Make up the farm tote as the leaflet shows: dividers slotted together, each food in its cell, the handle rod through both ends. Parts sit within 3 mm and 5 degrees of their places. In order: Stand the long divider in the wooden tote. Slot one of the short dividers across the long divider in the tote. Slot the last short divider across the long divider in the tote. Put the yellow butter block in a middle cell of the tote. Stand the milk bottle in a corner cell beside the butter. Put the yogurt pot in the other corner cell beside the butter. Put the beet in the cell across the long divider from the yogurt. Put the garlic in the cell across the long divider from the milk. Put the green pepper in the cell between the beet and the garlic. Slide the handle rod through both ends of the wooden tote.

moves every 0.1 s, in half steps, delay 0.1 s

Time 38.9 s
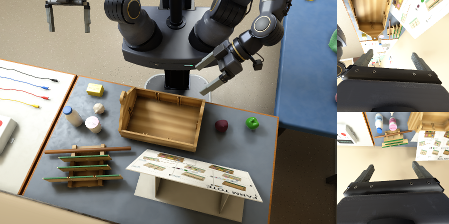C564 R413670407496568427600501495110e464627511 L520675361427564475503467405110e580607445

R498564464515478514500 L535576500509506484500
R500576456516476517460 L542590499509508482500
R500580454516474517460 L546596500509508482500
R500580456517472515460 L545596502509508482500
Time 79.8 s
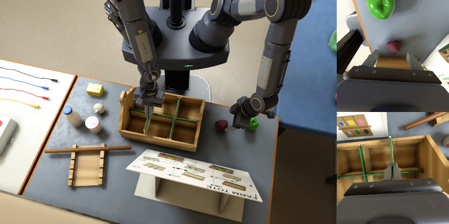C564 R474749365492594466402500522003e468618405 L556753362467594510473500404081e574628392

R499536502
R499534502
R499528502
R499520502
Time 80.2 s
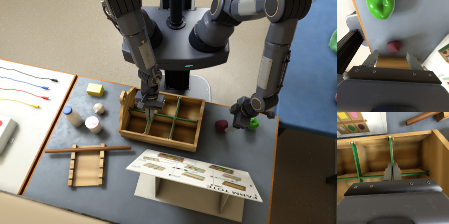C564 R474757366492594466402500522003e466624397 L556753362467594510473500404081e574628392

R499514502
R497510503
hold
hold
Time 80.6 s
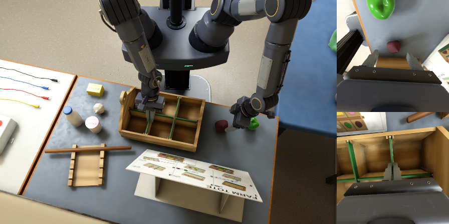C564 R474759365493594466402500522003e464627393 L556753362467594509473500404081e574628392

R499500502
hold
hold
hold
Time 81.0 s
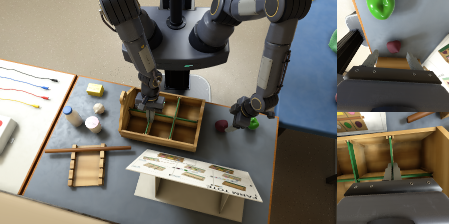C564 R474759365492594466402500522003e464627393 L556753362467594510473500404081e574628392

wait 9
R499500502500500500521
hold
hold
hold
hold
hold
